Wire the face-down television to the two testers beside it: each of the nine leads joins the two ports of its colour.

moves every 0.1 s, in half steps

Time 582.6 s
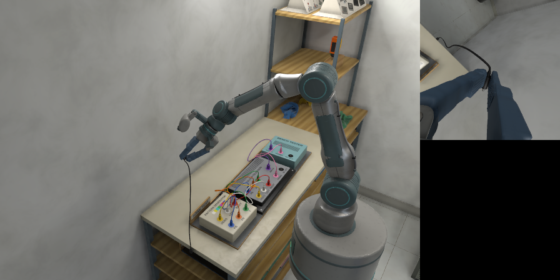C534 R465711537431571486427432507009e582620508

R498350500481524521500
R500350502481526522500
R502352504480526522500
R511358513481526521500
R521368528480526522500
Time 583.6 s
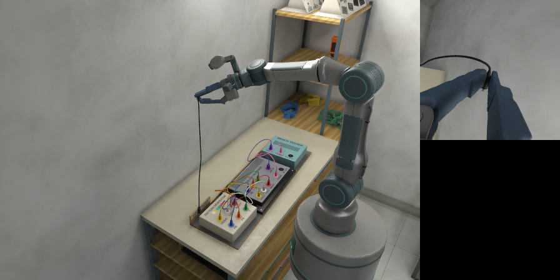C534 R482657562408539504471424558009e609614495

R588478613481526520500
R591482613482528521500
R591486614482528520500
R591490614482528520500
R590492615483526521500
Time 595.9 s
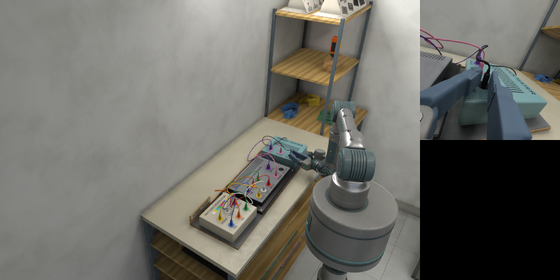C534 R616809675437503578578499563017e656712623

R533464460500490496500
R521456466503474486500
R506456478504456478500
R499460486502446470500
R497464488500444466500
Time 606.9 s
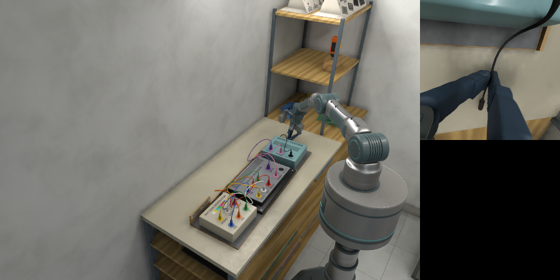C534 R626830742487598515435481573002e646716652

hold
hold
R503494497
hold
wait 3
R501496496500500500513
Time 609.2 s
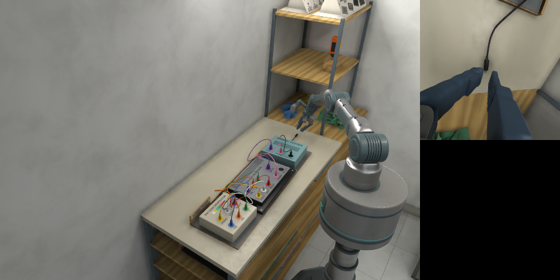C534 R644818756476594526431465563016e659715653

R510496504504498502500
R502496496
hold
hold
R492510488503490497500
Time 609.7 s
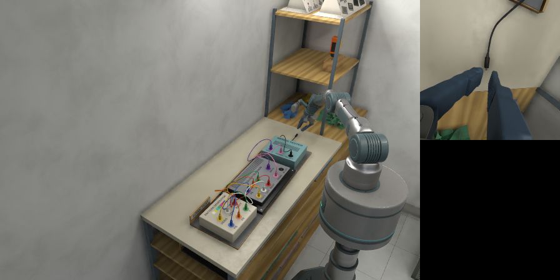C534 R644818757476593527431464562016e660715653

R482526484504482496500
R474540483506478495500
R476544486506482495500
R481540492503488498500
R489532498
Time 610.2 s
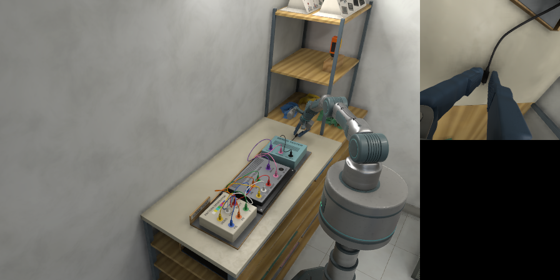C534 R638829754475593527421465550016e658721653

R494522502
R497516499
R499506498
hold
hold
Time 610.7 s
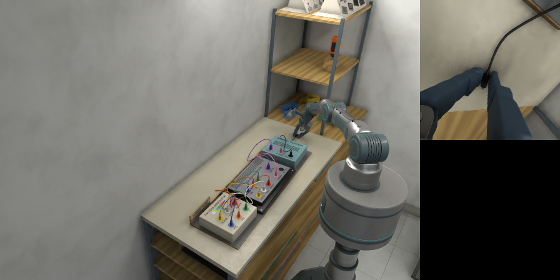C534 R638832755475593527421465550016e657729652

hold
R499500496503500501491
hold
hold
R502496496
hold
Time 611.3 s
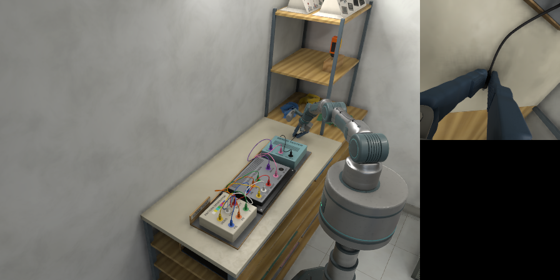C534 R638832755475593527421464549008e657728652

hold
R502494496
R500484493
R498466489
R497434488498502504500
R498412489496504508500
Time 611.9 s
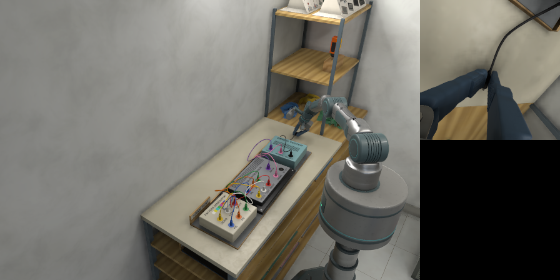C534 R637827754474593527422463550008e657719653

R500404490494506512500
R500416493493508515500
R499448496495506511500
R500478497496502505500
hold
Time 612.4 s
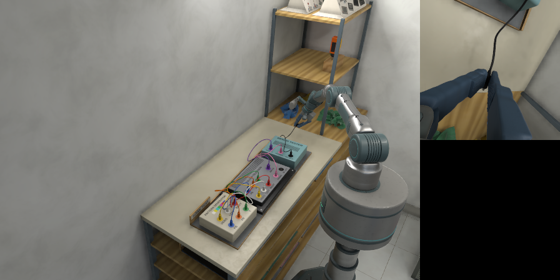C534 R637811753468591525427459555008e659706653

hold
hold
R501470494500502503500
R500438493496506508500
R498396491492510519500
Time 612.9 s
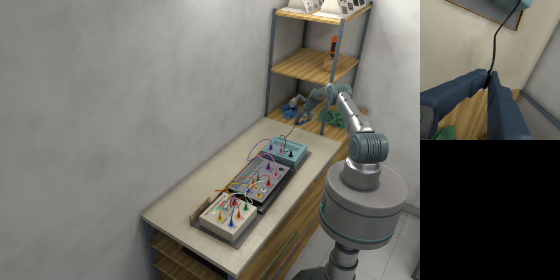C534 R637805753466591524429458557008e660702652

R495378484487514528500
R487372472486518533500
R479386452484518533500
R470412430485518533500
R465436414484516533500
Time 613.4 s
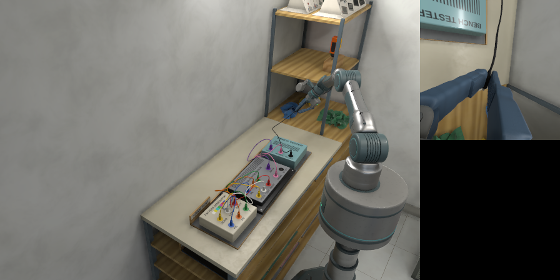C534 R632777745446582521451450572008e664680646

R459458401484516532500
R455470392483516533500
R452482382483518535500
R452488375484518536500
R448492368482520536500
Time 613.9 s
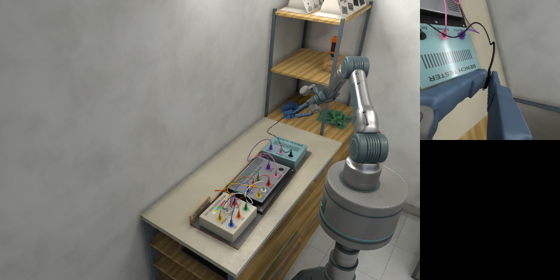C534 R621770718428566521479450584008e665660636

R447494364480520540500
R443494361480520542500
R443494360481520540500
R443496360480520540500
R443496357481520542500
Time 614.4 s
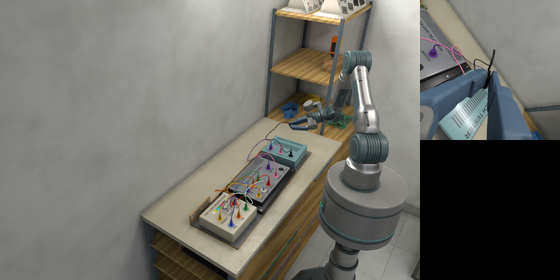C534 R607769683414543528512463592008e662652631

R445500360480520542500
R447506366480520541500
R453526382483518540500
R463548403484516537500
R477574438485514533500
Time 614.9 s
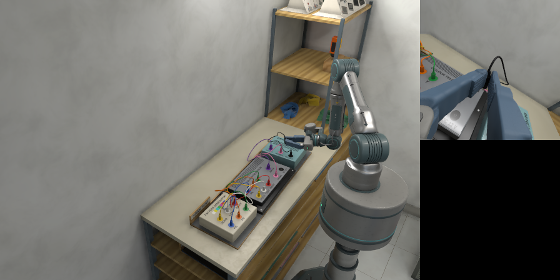C534 R595774653410518540538487591008e653668641

R488594464488512526500
R496612483491508519500
R500618492496504510500
R501602496499502504500
R501576498
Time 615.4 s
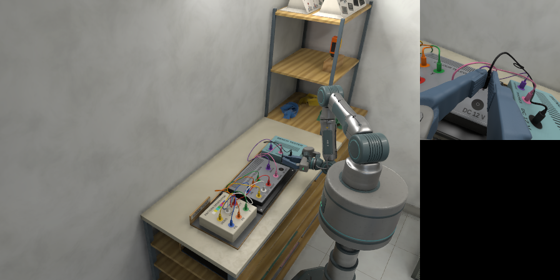C534 R594801649411508545545499589008e648707652

R501540498
hold
R501498498
hold
hold
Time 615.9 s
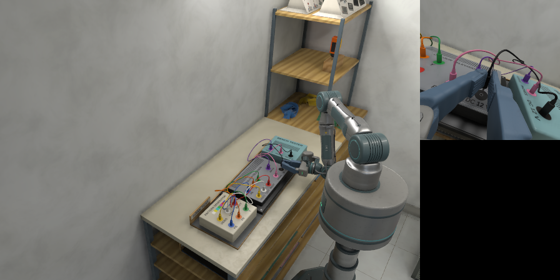C534 R594806649411508545546499589008e648712652

hold
hold
hold
R501506498
R503514497
R503516497
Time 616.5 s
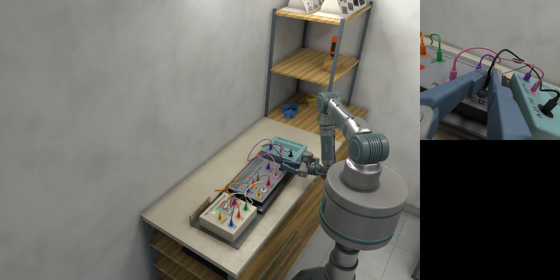C534 R594808649411509545546499589008e648714652

R503512497
R501510498
R501508498
hold
hold
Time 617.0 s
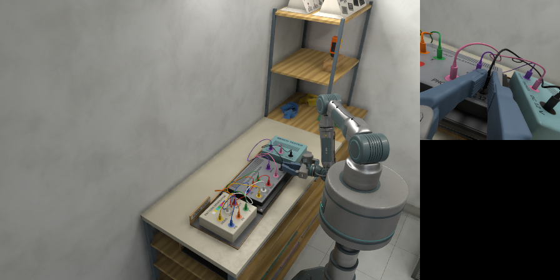C534 R594810648411508545546499589008e648716652

R501510498
R501518498
R501524498
R501524498
R501522498
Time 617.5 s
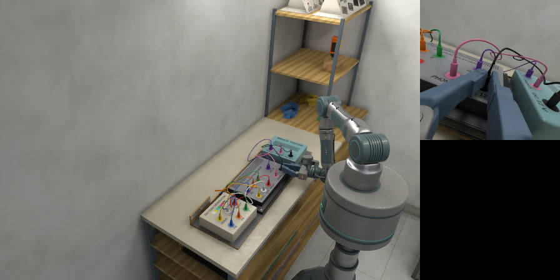C534 R594812649411506545545499589008e648719652

hold
hold
R501504498
R501494498
R501490497
hold
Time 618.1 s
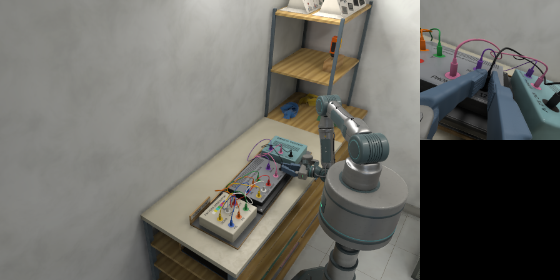C534 R594812649411509545545499589008e648718652

hold
hold
hold
hold
hold
R503502497
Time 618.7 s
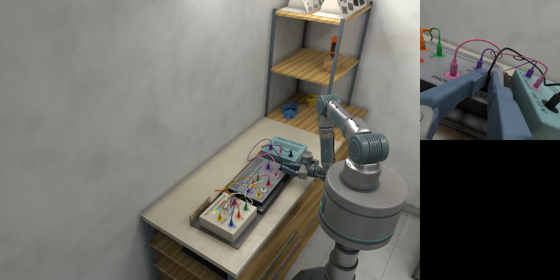C534 R594811649411509545545499589008e648717652

R503512497
hold
R501510498500500498509
R501508498
R503504497
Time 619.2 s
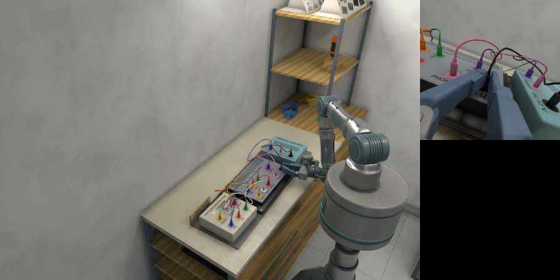C534 R594812649411508545545499589014e648719652

R513496495
R528488488
R542474479500498500500
R545460476502492499500
R531450478507476496500
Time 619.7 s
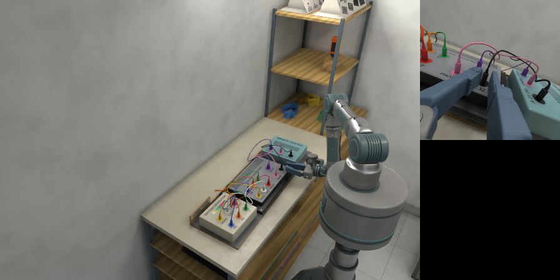C534 R601808646411509544544498590017e659715653

R515446483515460493500
R504448486514448488500
R503456486513442483500
R501462487511440478500
R501466488510442473500
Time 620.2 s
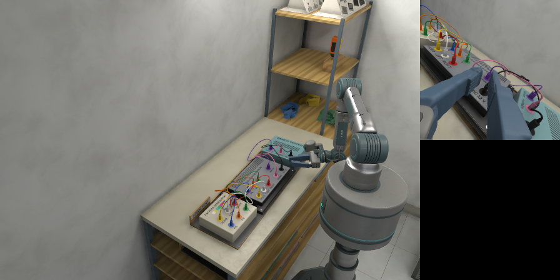C534 R603797642401516504502486599017e668692650

R501468490511446468500
R502470491515450465500
R503472494518452462500
R504472496519454460500
R504472496523458458500
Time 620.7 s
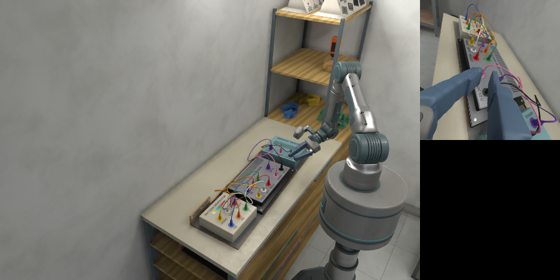C534 R603790641418547467454481587017e657666640

R504472496527460458500
R506472498528462459500
R506470501531464459500
R506468501535466459500
R506466501537468462500
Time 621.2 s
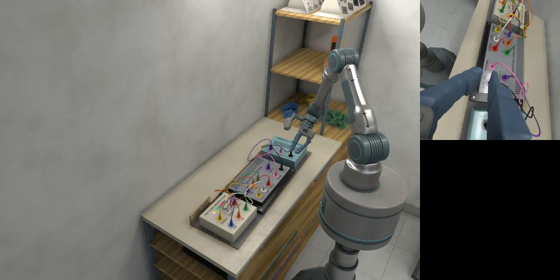C534 R604783641455581463422485561017e644645623

R505466504542470465500
R505462504543472466500
R503454505542482472500
R501446506536498479500
R500438504525524487500
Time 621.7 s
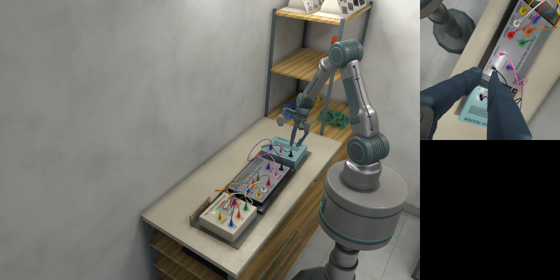C534 R605773643484598489410490541017e637630601

R497432503514546496500
R497430504506558504500
R497428502503562508500
R496430501502562509500
R496432501503560511500
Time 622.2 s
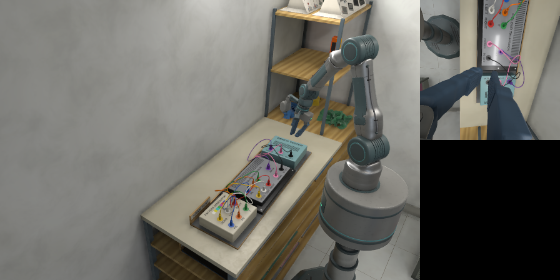C534 R604756644481598504439485578017e644621584

R496440502501552511500
R497452501501540510500
R500474500500522504500
R501490498
hold
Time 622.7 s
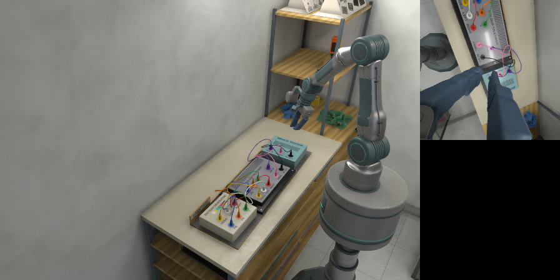C534 R603746645478597511465481592017e648617576

R502498496500500500500
hold
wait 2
R501498498
hold
R501500498
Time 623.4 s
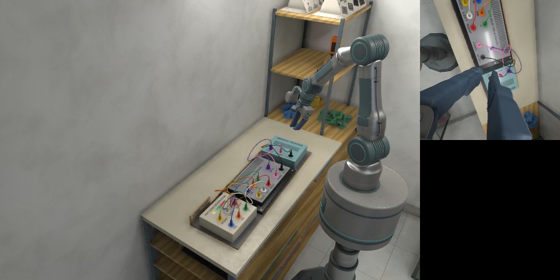C534 R603746645478597511465481592017e648617576

hold
R501498498
hold
hold
R502498496502500501540
R502498496502500501540
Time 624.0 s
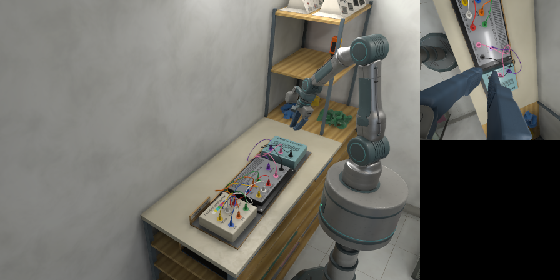C534 R603747645478597512465481592021e648618576

R502498496500500500540
R501498498500500500540
R501498498500500500534
hold
hold
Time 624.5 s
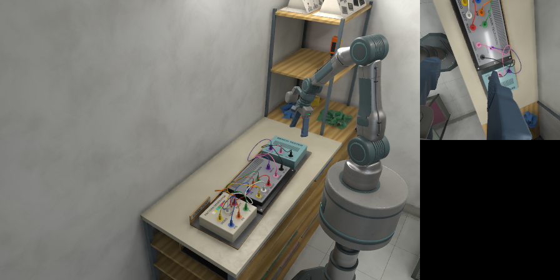C534 R603747645478597512465481592090e648618576

hold
hold
hold
hold
hold
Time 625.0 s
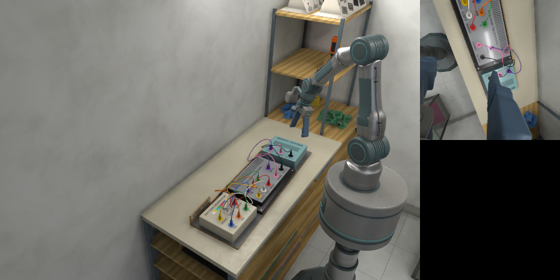C534 R603747645478597512465481592090e648618576

hold
hold
hold
hold
hold
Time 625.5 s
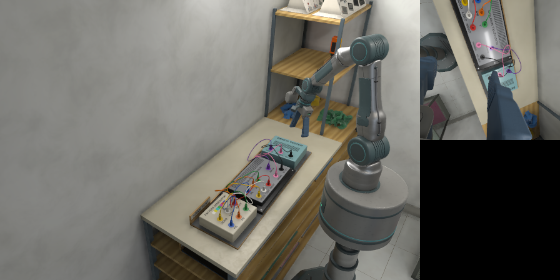C534 R603747645478597512465481592090e648618576

done
